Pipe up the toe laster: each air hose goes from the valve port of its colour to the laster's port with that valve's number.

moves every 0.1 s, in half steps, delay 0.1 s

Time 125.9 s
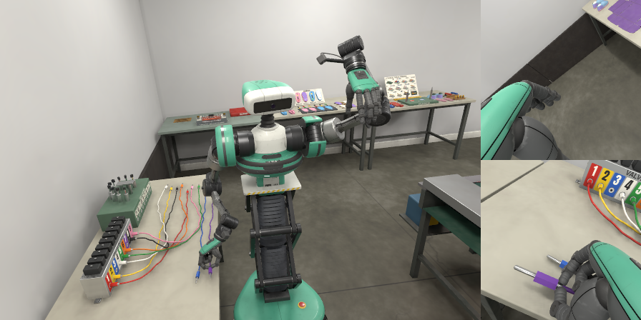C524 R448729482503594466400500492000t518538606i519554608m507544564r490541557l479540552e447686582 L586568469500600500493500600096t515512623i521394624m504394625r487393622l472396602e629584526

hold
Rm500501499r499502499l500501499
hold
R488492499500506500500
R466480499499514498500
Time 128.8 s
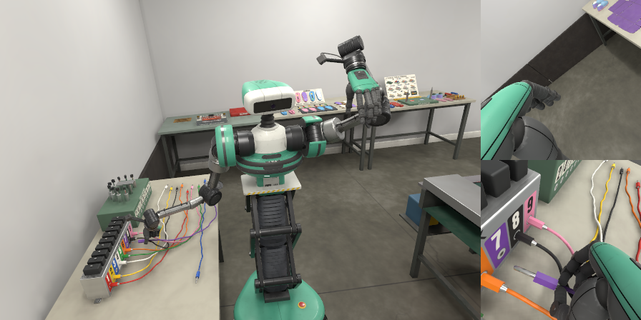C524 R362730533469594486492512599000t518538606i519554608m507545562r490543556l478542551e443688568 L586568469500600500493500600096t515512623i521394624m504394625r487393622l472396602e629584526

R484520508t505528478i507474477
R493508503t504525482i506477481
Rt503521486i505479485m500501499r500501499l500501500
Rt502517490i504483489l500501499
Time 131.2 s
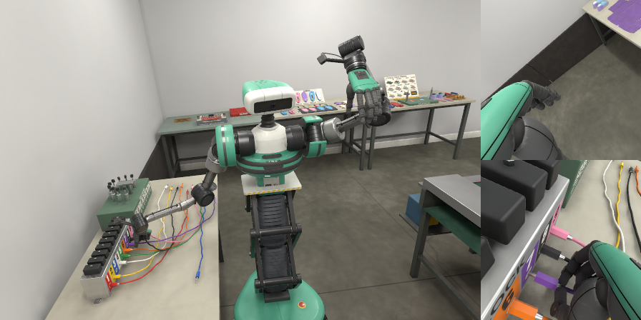C524 R350732533469594487493512599000t517538606i519554608m507545562r490543555l478542551e436685563 L587568469500600500493500600096t515512623i521394624m504394625r487393622l472396602e629584526

R472496498
R477496498
R479496499
R488498499
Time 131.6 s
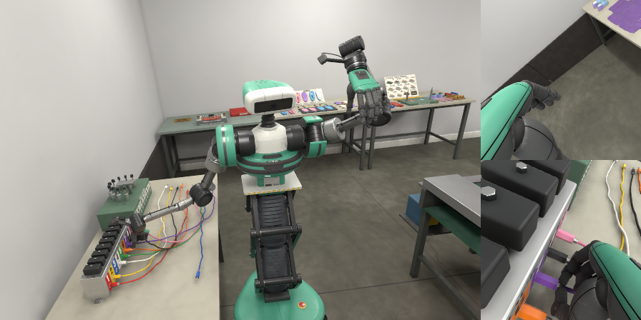C524 R348732533469594487493512599000t517539606i519555608m507545562r490543555l478542551e434684562 L587568469500600500493500600096t515512623i521394624m504394625r487393622l472396602e629584526

R493500499
R500502500
R504502500
R504502500
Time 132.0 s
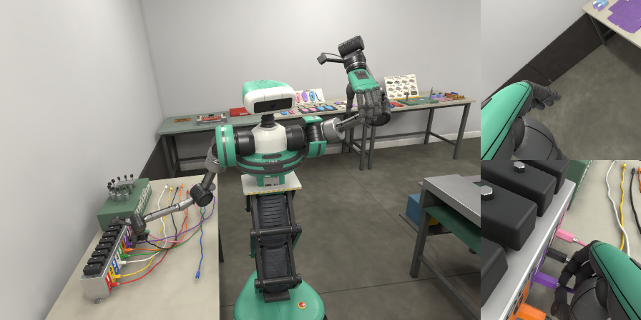C524 R348732533468594486493512599000t517539606i519555608m507545562r490543555l478542551e435685563 L586568469500600500493500600096t515512623i521394624m504394625r487393622l472396602e629584526

Rt505526479i507474478
Rt504523483i505477482m500501499l500501499
R503500501t503519487i504480486
Rt504520486i505479485
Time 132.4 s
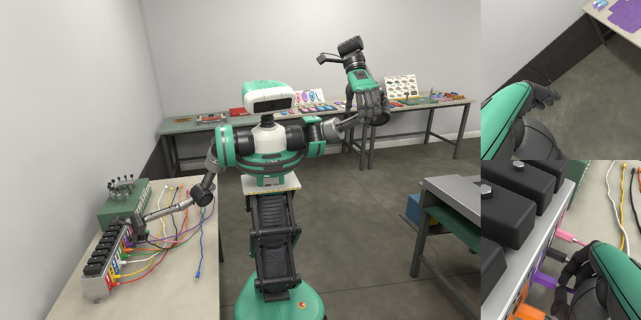C524 R348732533468594486493512599000t517538606i519554608m507546562r490543555l478542550e435685563 L586568469500600500493500600096t515512623i521394624m504394625r487393622l472396602e629584526

Rt502515490i503485489m500499503r500499502l500499501
Rt501503497i500498496m500498507r500498507l501498505
Rt500494501i499507499m499498511r500497510l501497506
Rt500493502i499509500l501498507
Rt500492501i499508500r500499505
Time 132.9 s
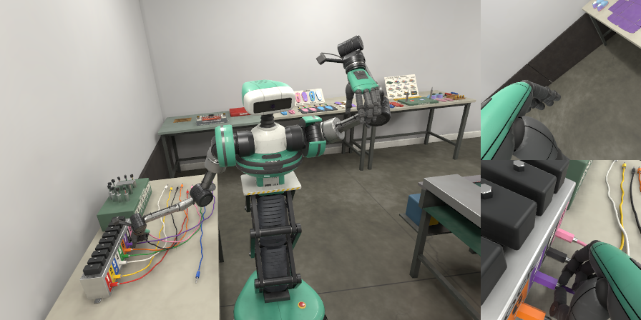C524 R349733533469594486493512599000t518536606i519558607m506543570r490540563l479540555e435685563 L586568469500600500493500600096t515512623i521394624m504394625r487393622l472396602e629584526

Rt500496500i499507501m500500502l500500503
Rt500499499i499506501m500500502l500500502
R501496502
R508480498e497498508
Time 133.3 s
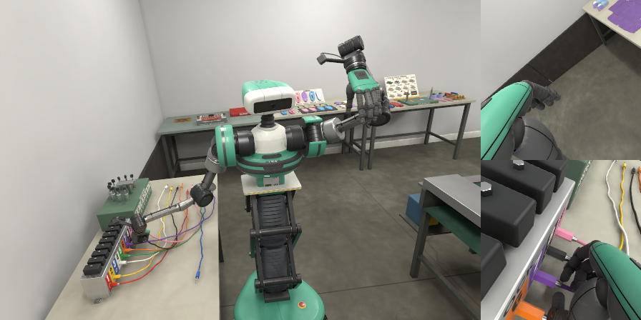C524 R349732532469594486492512599006t518531606i518562607m506543574r490540566l478539559e435685563 L586568469500600500493500600096t515512623i521394624m504394625r487393622l472396602e629584526

R516462492500498500500
R531450476500484500500i500500501
R547448460501468502500i500497500
R562454448502456504500
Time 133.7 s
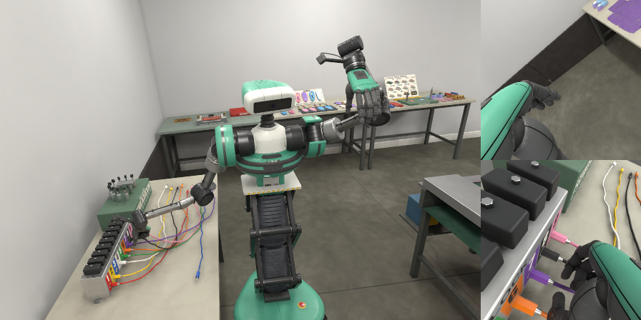C524 R354724529470594484485512598009t517531606i518566608m506543575r490540566l478539560e438686567 L586568469500600500493500600096t515512623i521394624m504394625r487393622l472396602e629584526

R571462444502450504500
R582472439502446504500e526502545
R593478435503446505500e524500546
R605486437502448504500e526498541
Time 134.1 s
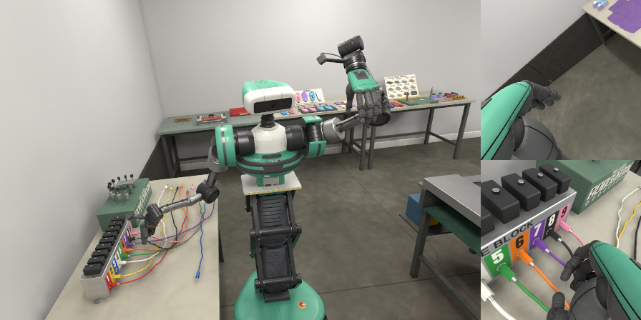C524 R371716516474593475449509585008t518531606i518564608m506543574r490540566l478539560e444687576 L586568469500600500493500600096t515512623i521394624m504394625r487393622l472396602e629584526

R610494438504448503500e524498535
R614502441504450503500e520496533
R615508445501452502500e516494530
R615514449501452502500e512492530
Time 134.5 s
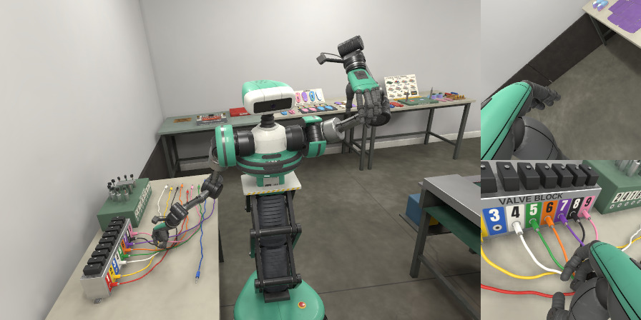C524 R395716503482593469421505561008t518531606i518564608m506543574r490540566l478539560e448686583 L586568469500600500493500600096t515512623i521394624m504394625r487393622l472396602e629584526

R615522454502450504500e506492526
R613530457502448504500e500492524
R606538462502448504500e492488521
R588544471501448502500
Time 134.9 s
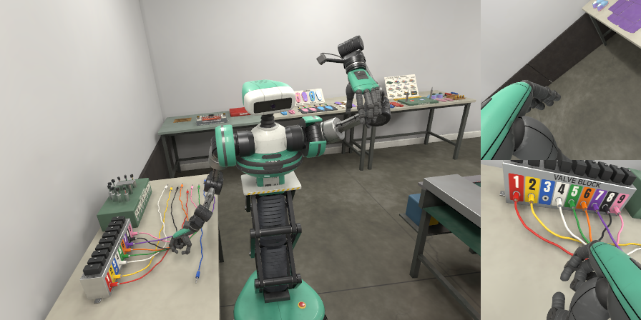C524 R421721493492594466404502527008t518531606i518564608m506543574r490540566l478539560e448684588 L586568469500600500493500600096t515512623i521394624m504394625r487393622l472396602e629584526

R566550480501452502500
R539548488501468502500
R518538496500486500500
R505522497
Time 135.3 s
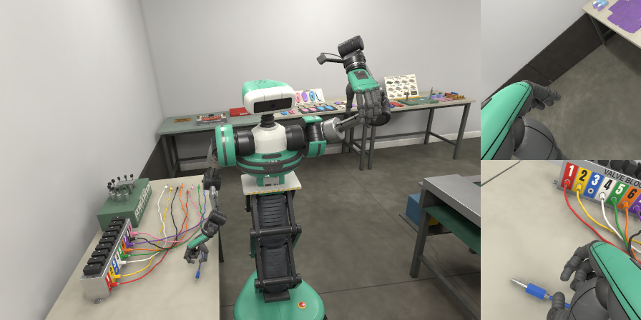C524 R434731489500594466400500499008t518531606i518564608m506543574r490540566l478539560e446682590 L586568469500600500493500600096t515512623i521394624m504394625r487393622l472396602e629584526

R502508499
R499500498500500500500
hold
R498502501
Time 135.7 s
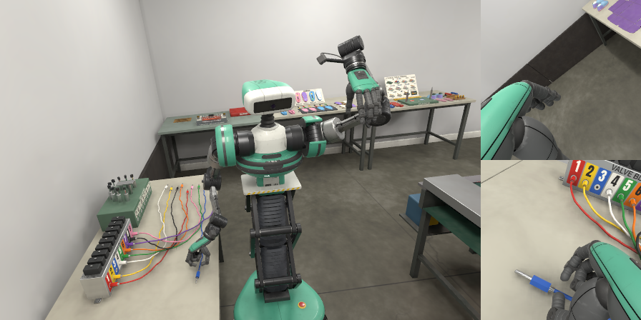C524 R434732489501594466400500498008t518531606i518564608m506543574r490540566l478539560e447682590 L586568469500600500493500600096t515512623i521394624m504394625r487393622l472396602e629584526

R496512497500504500500
R497522493500508500500
R497528493500508500500e505512482
R497532495500508500500e504510485
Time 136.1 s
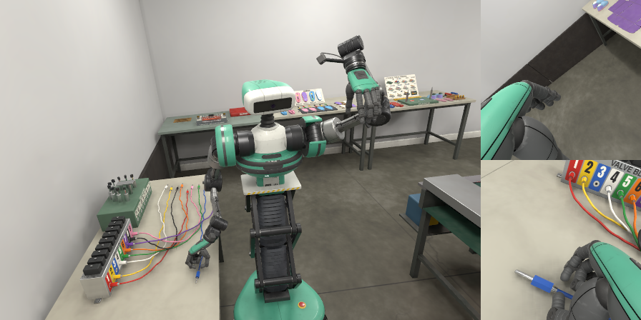C524 R434737488499594466400500502008t518531606i518564608m506543574r490540566l478539560e448684588 L586568469500600500493500600096t515512623i521394624m504394625r487393622l472396602e629584526

R498526496
R499516498
hold
Rt500502499i500497499m500500499r500500499
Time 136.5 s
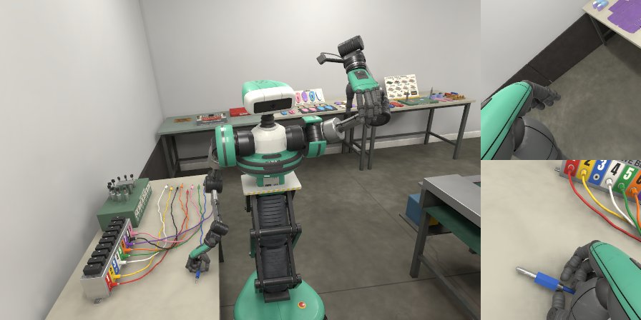C524 R433740487498594465400500504007t518531606i518563608m506543574r490540566l478539560e449685587 L586568469500600500493500600096t515512623i521394624m504394625r487393622l472396602e629584526

Rt500506498i501493497m500500497r500500497l500500497
Rt501510496i502489495l501500497
Rt501512495i502489495m500500497r500500497
Rt502518491i503484491m500500497r500500497l501501498
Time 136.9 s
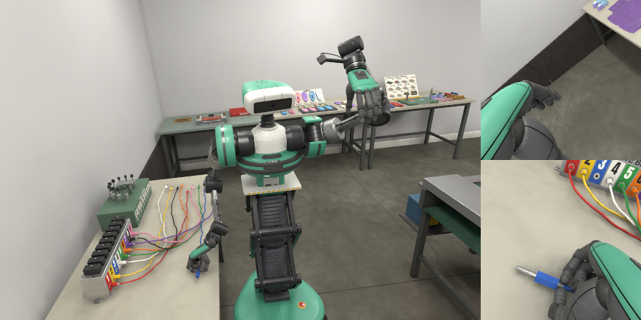C524 R433741487499594466400500504000t518537603i519556605m506543571r490540563l479539557e449685587 L586568469500600500493500600096t515512623i521394624m504394625r487393622l472396602e629584526

Rt503521488i504481488m500500497r500500497l501500498
R500492500t502518490i503484490m500500497r500500497l500500498
R500482500t502516490i503484491m500500497r500500497l500500498
R500468500t501513493i502486493m500500497l500500498
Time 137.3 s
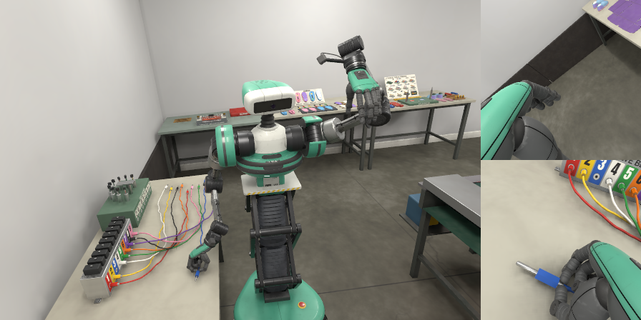C524 R433739487499594466400500504000t518539604i519556606m506543567r490540560l479540554e449685587 L586568469500600500493500600096t515512623i521394624m504394625r487393622l472396602e629584526

R500456500t501510494i502488494m500500497r500501497l500501498
R500452500t501511494m500500497l500501498
R500458500t501512493i502487493m500501498e491496500
R500476500
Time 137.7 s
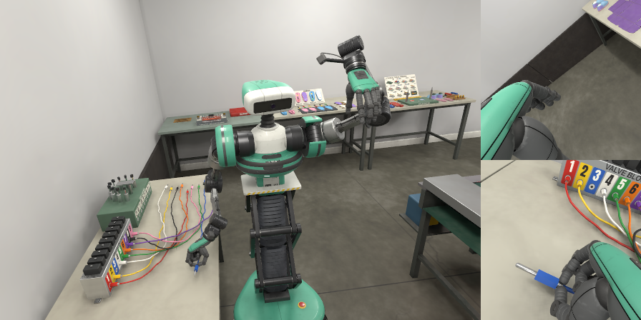C524 R433729487499594466400500504000t518539605i519556607m506543564r490541557l479541552e448684588 L586568469500600500493500600096t515512623i521394624m504394625r487393622l472396602e629584526

R500492500m500502499r499501499l500501499
hold
hold
R479492499500510500500r500502499
R457486498499520498500
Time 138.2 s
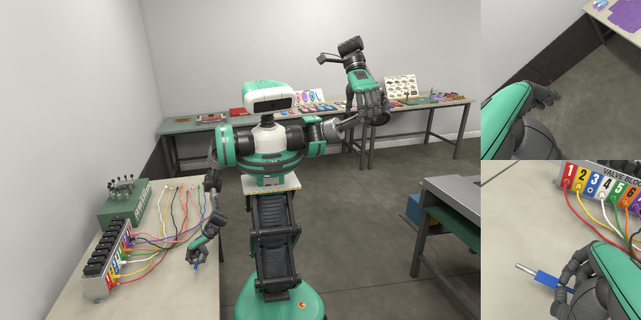C524 R433728487498594466400500505000t518539605i519556607m506545563r490541556l478542551e448684587 L586568469500600500493500600096t515512623i521394624m504394625r487393622l472396602e629584526

R441480497498528496500
R430480498498534496500
R426480498499538498500t502514492i503486492e501516460
R427484500499538498500t502513493i503487493e496514455
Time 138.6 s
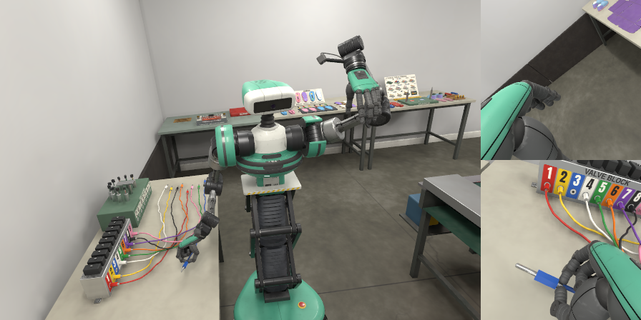C524 R419724487493594466404503527000t518539605i519556607m506545563r490543556l478542551e449687580 L586568469500600500493500600096t515512623i521394624m504394625r487393622l472396602e629584526

R428486501499538498500t502516491i503485491e496512455
R431488504498538496500t502515491i503486491e497510453
R434490505498538496500e495508452
R436494504499538498500t502513492i503487492e494506450
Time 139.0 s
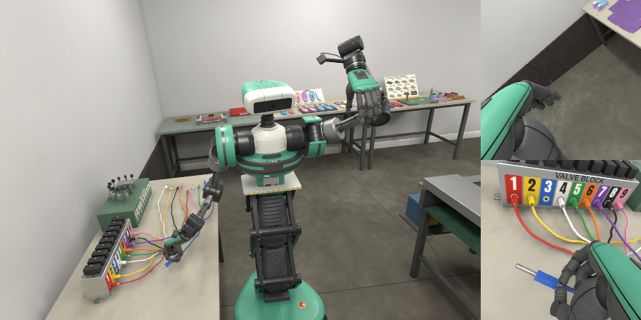C524 R403722487486594468416505553000t518539606i519556607m506545563r490543556l478542551e448689570 L586568469500600500493500600096t515512623i521394624m504394625r487393622l472396602e629584526

R437498503499538498500t502515491i503486491e492504451
R440500504499538498500
R443502505499538498500
R445504506498538496500
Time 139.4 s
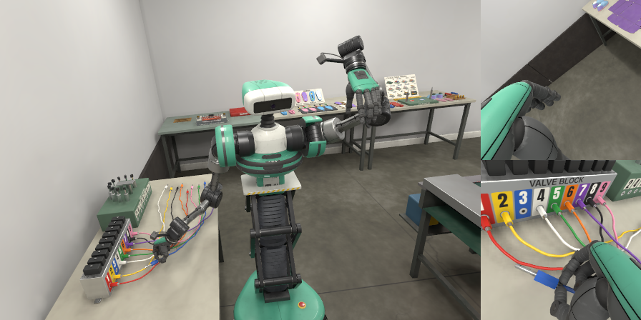C524 R389721488478594472435507575000t518539606i519556607m506545563r490543556l478542551e447690559 L586568469500600500493500600096t515512623i521394624m504394625r487393622l472396602e629584526

R448506507498538496500t502513492i503487492
R450510506499536498500
R453512505499536498500t502516490i503484490
R456514505499538498500t502515491i503486491
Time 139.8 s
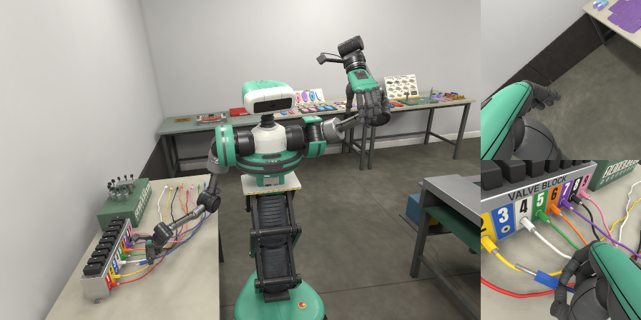C524 R378724490474594478458510590000t518539606i519556607m506545563r490543556l478542551e444688548 L586568469500600500493500600096t515512623i521394624m504394625r487393622l472396602e629584526

R458516505499538498500t503517489i504483489
R460520504498536496500t503520486i504481486e477480456
R460526504496530497500t504523484i505479484e473478462
R460530504497524499500t504525481i506477482
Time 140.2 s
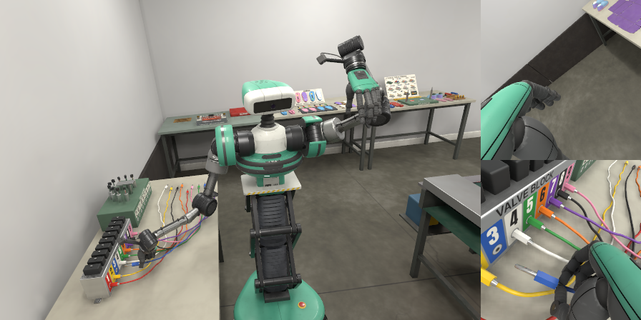C524 R368728491471594484485512598000t518539606i519555607m506545563r490543556l478542551e439684538 L586568469500600500493500600096t515512623i521394624m504394625r487393622l472396602e629584526

R465530501500512500500t504527479i506475480
R476526500
R489514501500500500500
Rt504525480i506475481
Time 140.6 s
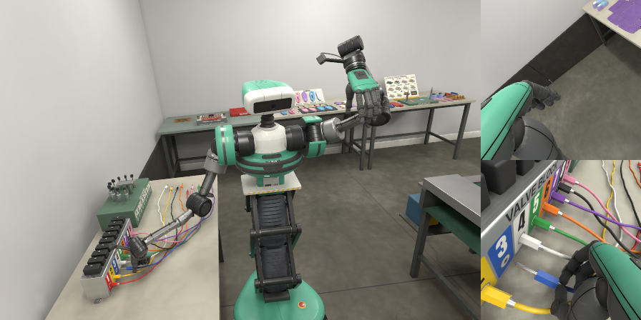C524 R362734491470594487493512599000t518540606i519556607m506545563r490543556l478542551e436681534 L586568469500600500493500600096t515512623i521394624m504394625r487393622l472396602e629584526

Rt504522484i505478484m500500499r500501499l500501499
Rt503518488i504481488m500501498r500501498l500501498
R498500501t502514491i503485491
R491500500t502513492i503486492l501500500
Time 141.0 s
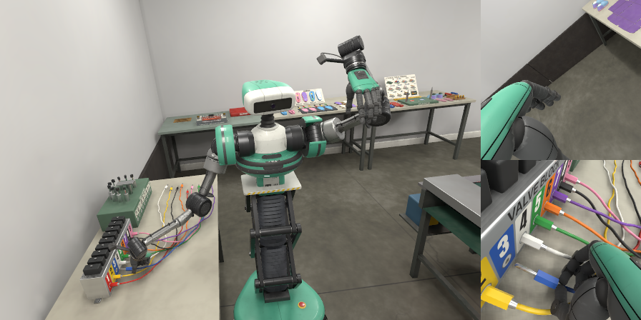C524 R362734492470594486493512599000t518539606i519556608m506546561r490544554l478543550e436681534 L586568469500600500493500600096t515512623i521394624m504394625r487393622l472396602e629584526

R484500499t502514491m500499501r500500501l500500501
R484500499
R486500498
R485492496
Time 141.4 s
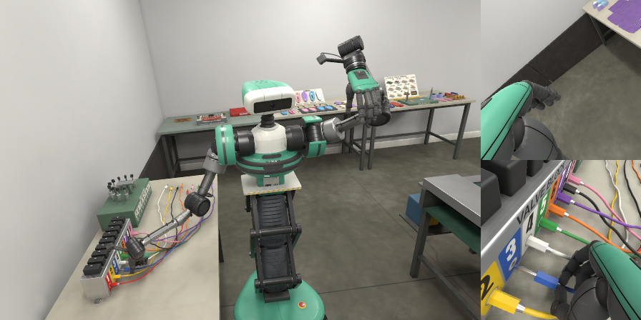C524 R359734491470594487493512599000t517539607i519556608m506545562r490544555l478543550e434679533 L586568469500600500493500600096t515512623i521394624m504394625r487393622l472396602e629584526

R486486498
R491490500
R497496499
hold
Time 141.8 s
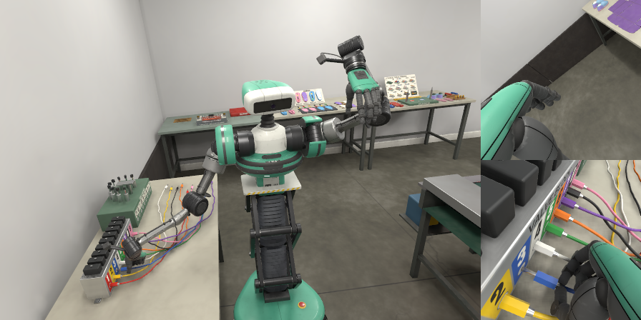C524 R357733491470594487493512599000t517539607i519556608m506545562r490544555l477543550e432678532 L586568469500600500493500600096t515512623i521394624m504394625r487393622l472396602e629584526

hold
hold
R488500499
R479498499
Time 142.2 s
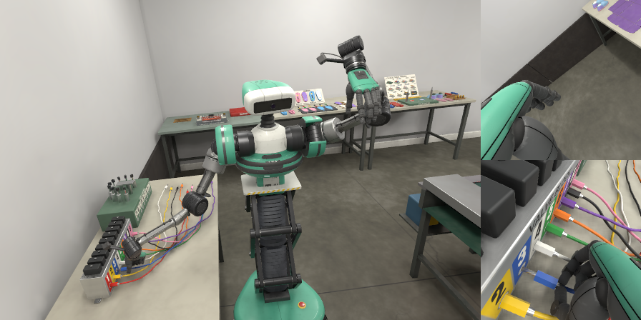C524 R356733491470594487493512599000t517539607i519556608m506545562r490544555l477543550e432677531 L586568469500600500493500600096t515512623i521394624m504394625r487393622l472396602e629584526

R471496499t503517489i504483489m500500501l501499501
R466494499t503520486i504481486
R469494499t504522484i505478484
R469492499t505524481i506476481
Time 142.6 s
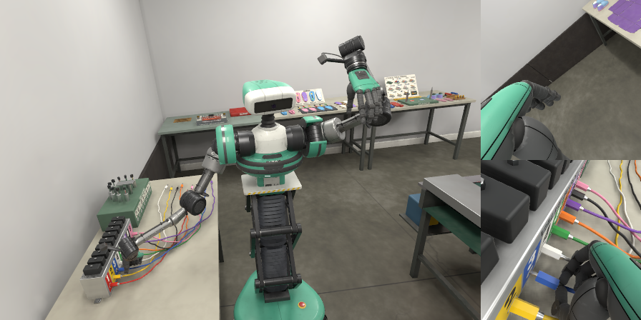C524 R353732491471595487493512599000t516539606i518556608m506545563r490544555l478542551e429674529 L587568469500600500493500600096t515512623i521394624m504394625r487393622l472396602e629584526

R473496500t506526479i507474479
R478496500t506527477i507473477
R488498499
R496500500
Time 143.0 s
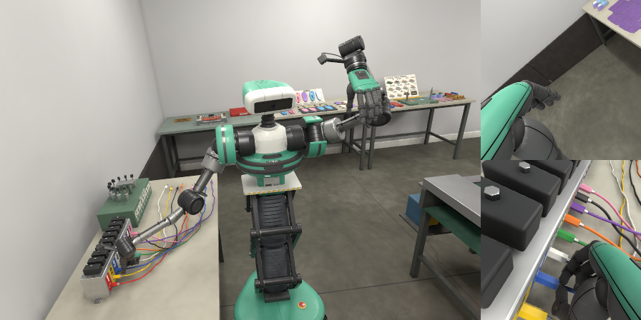C524 R351732491470595487493512599000t516540606i518556608m506545563r490544555l478542551e428673529 L587568469500600500493500600096t515512623i521394624m504394625r487393622l472396602e629584526

R502502499
R507502501
hold
Rt505524481i506475481m500500499l500500499
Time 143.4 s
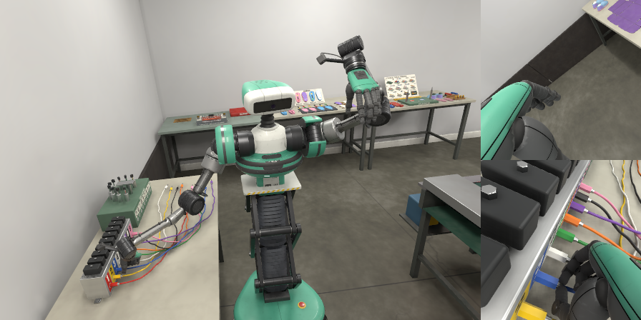C524 R351732491470594486493512599000t517540606i519556608m506545563r490544555l478542551e429675529 L586568469500600500494500600096t515512623i521394624m504394625r487393622l472396602e629584526

Rt505523483i506477483
Rt505525480i506475480
Rt505526479i506474479m500500501l500500501
Rt504519485i505481485m500499503r500499502
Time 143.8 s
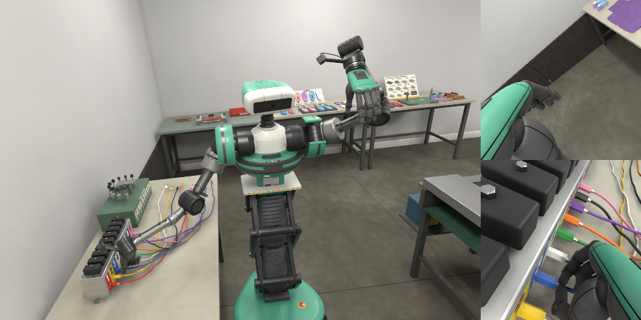C524 R351732491470594486493512599000t517540606i519556608m506545562r490544555l478542550e429674529 L586568469500600500493500600096t515512623i521394624m504394625r487393622l472396602e629584526

Rt502505495i501494495m500499506r500498506l501498505
Rt501493501i499505499m500498509r500496507l501498507
Rt501491502i499507500m500499509r500498508
Rt500491502i499508500l500499504
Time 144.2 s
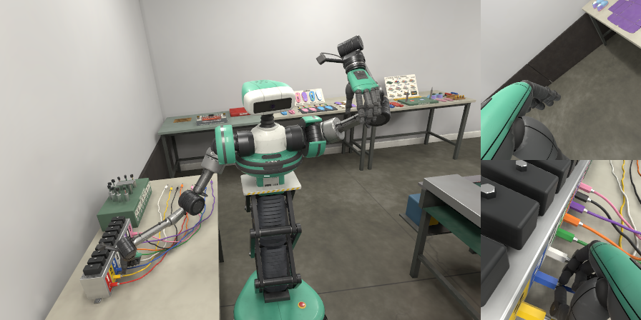C524 R352733491470594486493512599001t518535607i518559607m506543571r490540563l478540557e429675529 L586568469500600500493500600096t515512623i521394624m504394625r487393622l472396602e629584526

Rt500496500i499506501l501499502
Rl500500501
R503498501t500500499i500504501r500500501l500500501
R507482501t500500499l500500501
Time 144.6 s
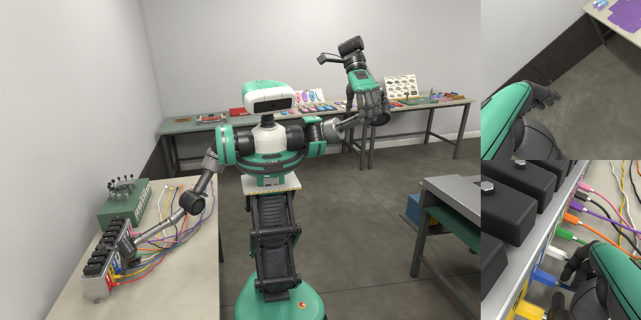C524 R352732490470594486493512599007t518531607i518563607m506543574r490540566l478539559e430675530 L586568469500600500493500600096t515512623i521394624m504394625r487393622l472396602e629584526

R513462500500498500500
R524444495500484500500i499500500
R538438491500470500500i500497500
R550442485500458500500
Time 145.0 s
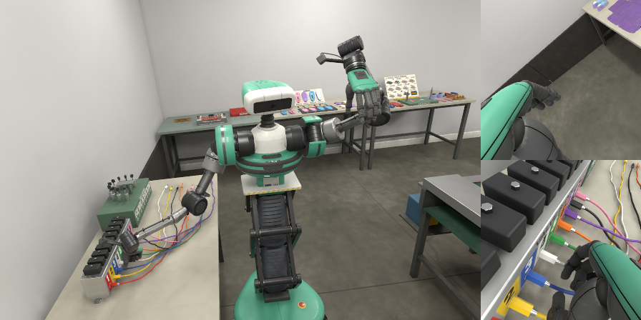C524 R357722489471594483481512598008t518531606i517565608m506543574r490540566l478539560e433680535 L586568469500600500493500600096t515512623i521394624m504394625r487393622l472396602e629584526

R559446480500452500500e520528555
R569448478500450500500e518524556
R579450475500448500500e519520549
R590448470500448500500e517516541
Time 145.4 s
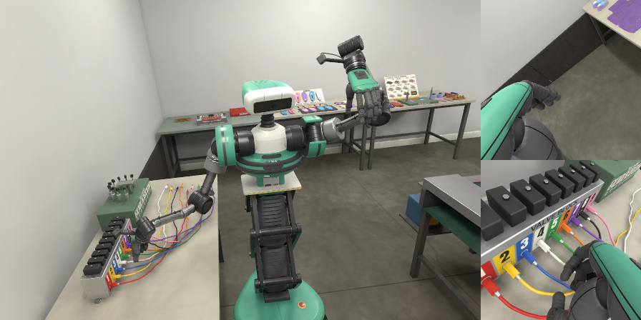C524 R373710485479594474447512584007t518531606i518563608m506543574r490540566l478539560e437685546 L586568469500600500493500600096t515512623i521394624m504394625r487393622l472396602e629584526

R597448467500448500500e514512533
R601450465499450498500e511508523
R604452463499452498500e509506514
R604452463500452500500e518508500
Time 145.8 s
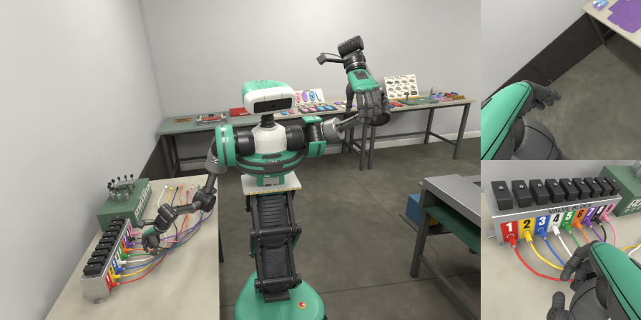C524 R395699477490594468420512559007t518531606i518563608m506543574r490540566l478539560e440687552 L586568469500600500493500600096t515512623i521394624m504394625r487393622l472396602e629584526

R604454463502450499500e541514485
R602456462499448498500e550514478
R596460465499450498500e542510482
R582466472500452500500e522506490
